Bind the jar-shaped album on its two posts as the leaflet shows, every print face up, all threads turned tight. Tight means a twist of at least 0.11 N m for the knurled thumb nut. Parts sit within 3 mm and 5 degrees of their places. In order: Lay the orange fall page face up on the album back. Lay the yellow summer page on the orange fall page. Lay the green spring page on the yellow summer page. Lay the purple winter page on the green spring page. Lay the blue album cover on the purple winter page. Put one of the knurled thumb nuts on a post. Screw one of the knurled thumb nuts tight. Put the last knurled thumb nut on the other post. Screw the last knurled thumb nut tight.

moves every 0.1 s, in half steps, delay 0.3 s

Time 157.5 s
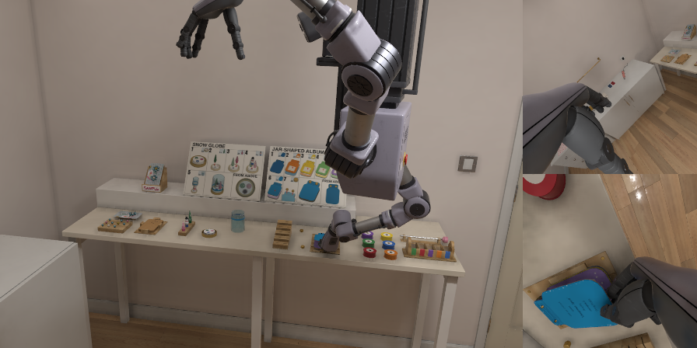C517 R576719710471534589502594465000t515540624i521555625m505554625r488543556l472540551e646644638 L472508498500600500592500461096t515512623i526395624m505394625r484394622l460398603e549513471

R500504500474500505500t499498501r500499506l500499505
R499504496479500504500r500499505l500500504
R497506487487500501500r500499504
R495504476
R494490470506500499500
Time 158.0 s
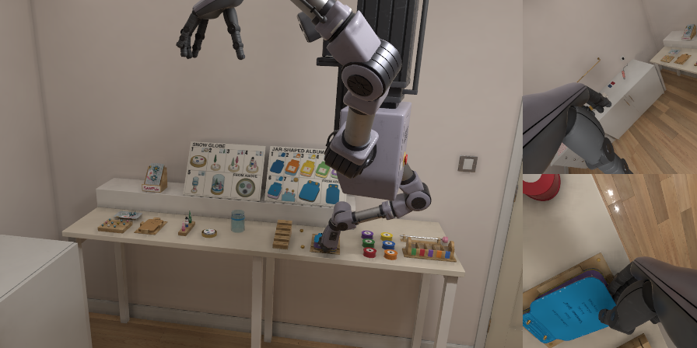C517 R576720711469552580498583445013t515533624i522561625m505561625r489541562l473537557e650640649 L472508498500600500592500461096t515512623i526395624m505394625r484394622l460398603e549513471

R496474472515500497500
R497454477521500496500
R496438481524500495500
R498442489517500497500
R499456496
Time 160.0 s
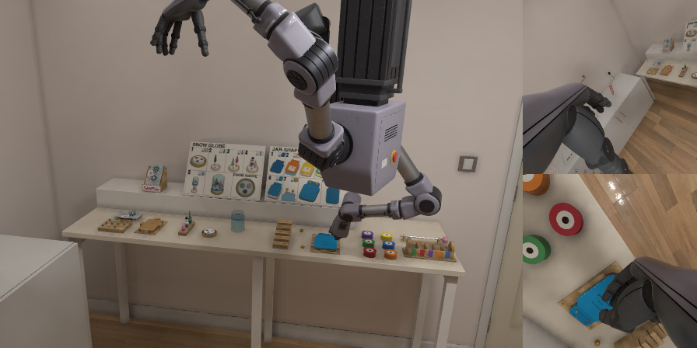C517 R592705714488543589490589456012t515533625i522561625m505560625r489540566l473538559e655639633 L448508536500600500582500443096t515512623i526395624m505394625r484394622l460398603e519513493

B505497487
hold
hold
hold
hold
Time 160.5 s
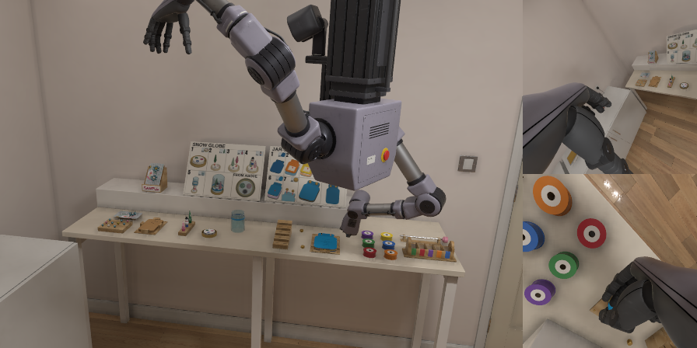C517 R606705720501543590484589457012t515533625i522561625m505560625r489540566l473538559e656639631 L438508564500600500573500431096t515512623i526395624m505394625r484394622l460398603e501513512

hold
R488494499493504503500
R476490499487508505500t500498500i500501500m500501500
R463490500480514508500
R455494499475518511500
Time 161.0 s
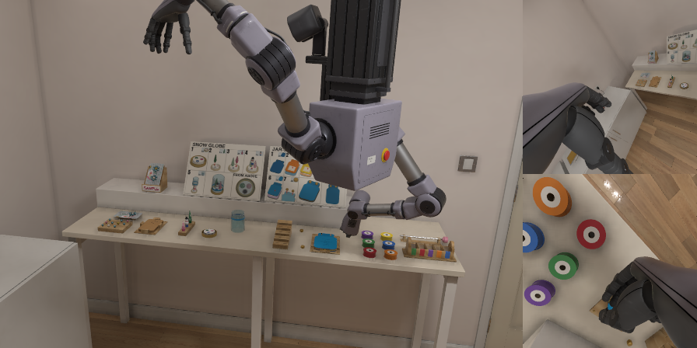C517 R606705719501544590484589457012t515533625i522561625m505560625r489540566l473538559e656639630 L438508564500600500573500432096t515512623i526395624m505394625r484394622l460398603e502513511

R449494501473518513500t500498500i500502500m500502500
R447496501471520512500t500499500
R447496501471520512500t500498500i500503500m500503500
R449498499470520514500t500499500i500501500m500501500
R451498500470520514500t500498500i500502500m500502500
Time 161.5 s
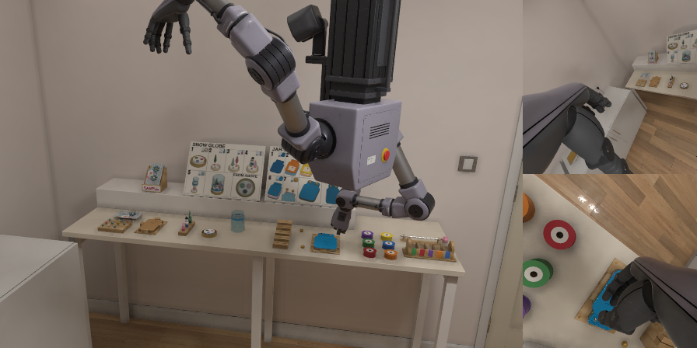C517 R594704719508562578469576443016t515531625i522562625m505562625r489540566l473538559e649646637 L438508564500600500573500432096t515512623i526395624m505394625r484394622l460398603e502513511

R449498501471518512500m500501500
R449498501471518512500t500498500i500502500m500502500
R449498501470520514500m500501500
R451498502470520514500i500501500m500501500
R451500502471520512500
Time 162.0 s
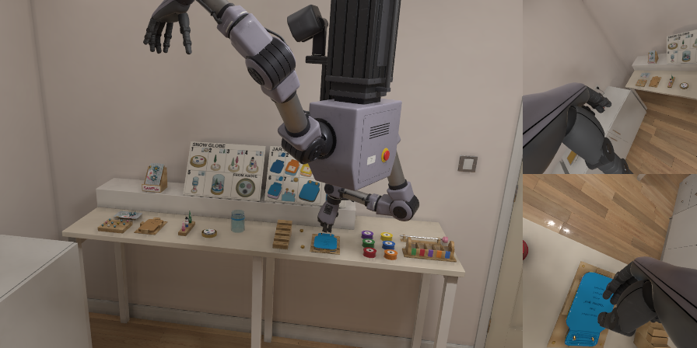C517 R581704718512581557450555433021t515529625i522565625m505565625r489540566l473538559e639652649 L438508564500600500573500432096t515512623i526395624m505394625r484394622l460398603e502513511

R451500502471518512500
R451500500470518514500
R453500500473518513500
R453502502473520513500
R453518502473518513500
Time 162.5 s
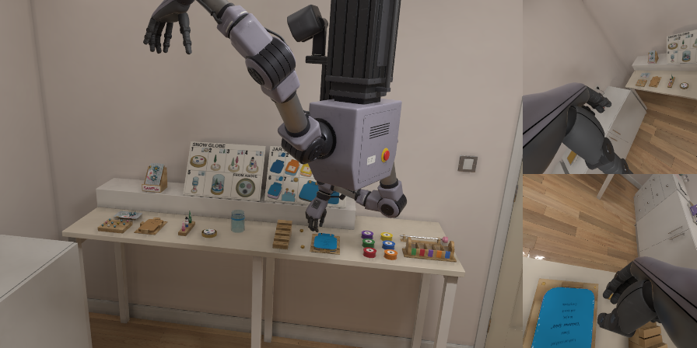C517 R567704717510595531433529432023t514528625i522566625m505566625r489540566l473538559e631654662 L438508564500600500573500432096t515512623i526395624m505394625r484394622l460398603e502513511

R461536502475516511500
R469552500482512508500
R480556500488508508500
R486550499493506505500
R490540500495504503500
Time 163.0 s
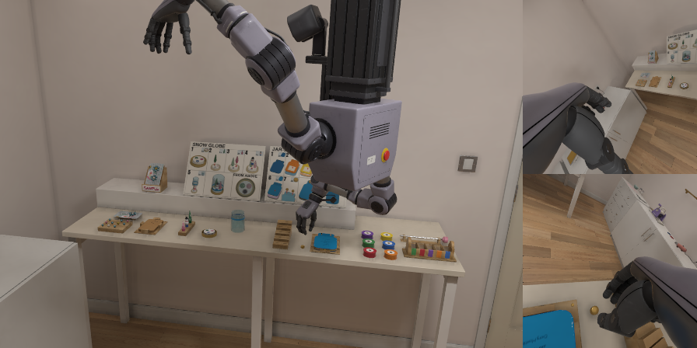C517 R555710716503600506420506440023t514528625i522566625m505566625r489540566l473538559e624654670 L438508564500600500573500432096t515512623i526395624m505394625r484394622l460398603e502513511

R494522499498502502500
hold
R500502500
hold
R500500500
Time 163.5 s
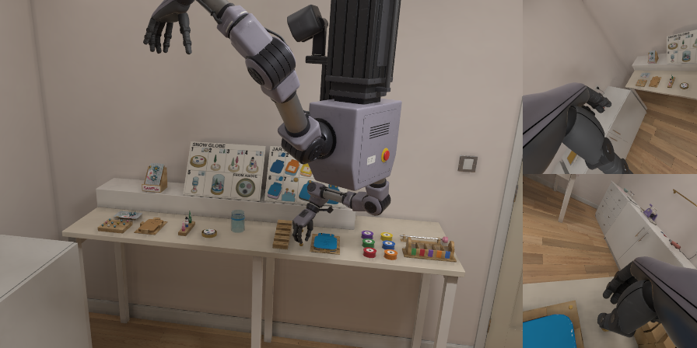C517 R552720716500600500418500443023t515528625i522566625m505566625r489540566l473538559e618655671 L438508564500600500573500432096t515512623i526395624m505394625r484394622l460398603e502513511

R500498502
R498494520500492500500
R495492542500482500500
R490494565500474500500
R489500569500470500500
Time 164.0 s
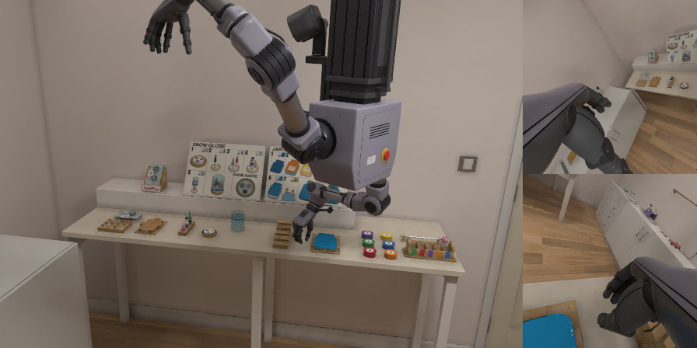C517 R552720716500600500418500442023t515528625i522566625m505566625r489540566l473538559e618655671 L438508564500600500573500432096t515512623i526395624m505394625r484394622l460398603e502513511

R491504561500474500500
R496504540500482500500
R498504518
hold
R500500500
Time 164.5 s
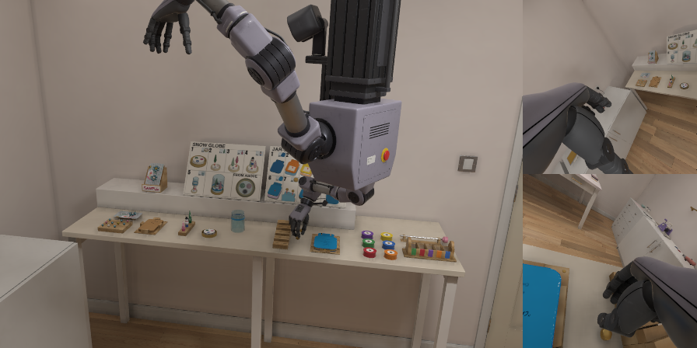C517 R549720732500600500433500425023t515528625i522566625m505566625r489540566l473538559e605651686 L438508564500600500573500432096t515512623i526395624m505394625r484394622l460398603e502513511

hold
hold
R500500500500512500500
R498498500500528500500
R500498498500546500500
R500496500500562500500
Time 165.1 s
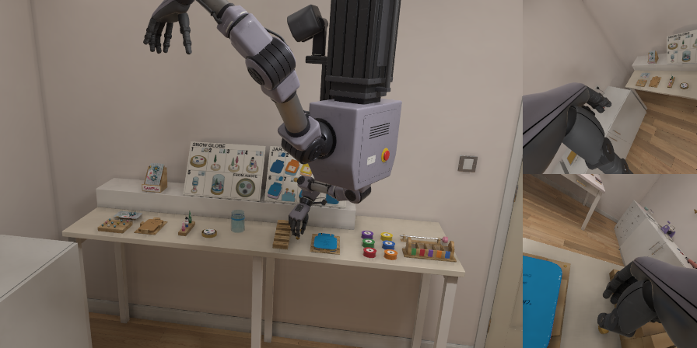C517 R549720733500600500435500424023t515528625i522566625m505566625r489540566l473538559e602649689 L438508564500600500573500432096t515512623i526395624m505394625r484394622l460398603e502513511

R500498500500578500500
R498500498502590500500
R498502498502592500500
R498500500502592502500
R497498505502592502500
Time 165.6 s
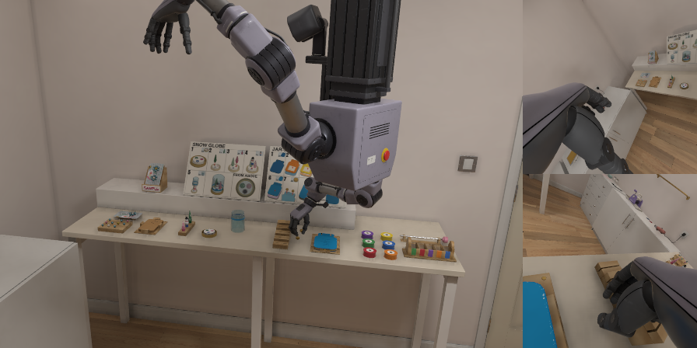C517 R549719734501600500407500462023t515528625i522566625m505566625r489540566l473538559e614652681 L438508564500600500573500432096t515512623i526395624m505394625r484394622l460398603e502513511

R496500511502592500500
R494500517502594500500
R494500519502592498500
R494502519502586498500
R494504517502578498500
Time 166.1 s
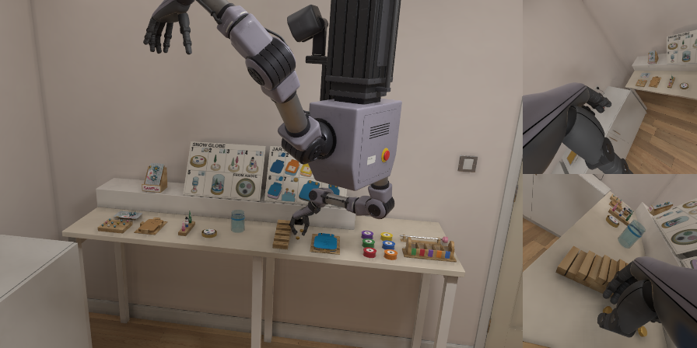C517 R549719734500600499411500545023t515528625i522566625m505566625r489540566l473538559e619657662 L438508564500600500573500432096t515512623i526395624m505394625r484394622l460398603e502513511

R495504513502562498500
R496502509502544498500
R499502506502524498500
hold
hold
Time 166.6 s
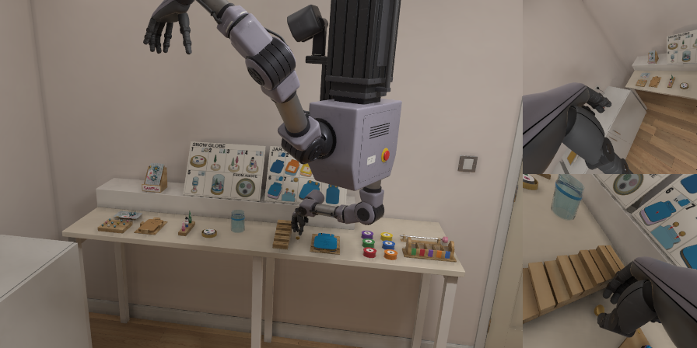C517 R547720739499600499464500593023t515528625i522566625m505566625r489540566l473538559e606659653 L438508564500600500573500432096t515512623i526395624m505394625r484394622l460398603e502513511

hold
R500512500
R500524500
R500524500
R500520500
